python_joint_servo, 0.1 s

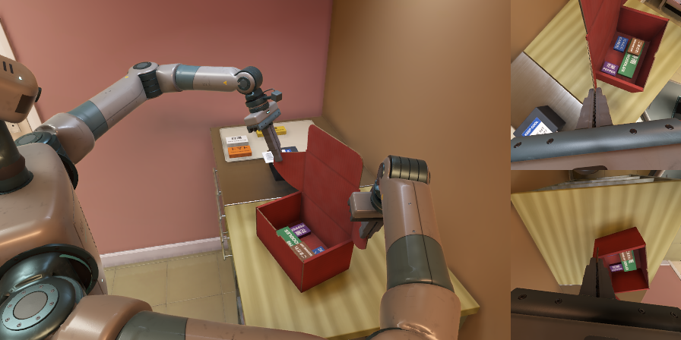R joints 94 45 -84 93 -83 74 -12, 700 -197 1159, 21 35 -91, -87 50 0, 2. L joints 98 44 -92 93 -80 70 -12, 702 193 1159, 21 -35 -91, -87 -50 -1, 2. Torso joints 811. Base. Camera 195 -593 1745, 39 73 -56, 88 -48 -2
right.servo_j([1.633, 0.778, -1.474, 1.624, -1.441, 1.291, -0.208])
right.gripper.move(0.002)
left.servo_j([1.712, 0.774, -1.598, 1.624, -1.390, 1.217, -0.211])
left.gripper.move(0.002)
torso.move(0.811)
base.move(0.000, 0.000, 0.000)

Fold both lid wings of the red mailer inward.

right.servo_j([1.667, 0.790, -1.516, 1.753, -1.539, 1.259, 0.132])
right.gripper.move(0.000)
left.servo_j([1.748, 0.782, -1.635, 1.754, -1.504, 1.186, 0.141])
left.gripper.move(0.000)
torso.move(0.810)
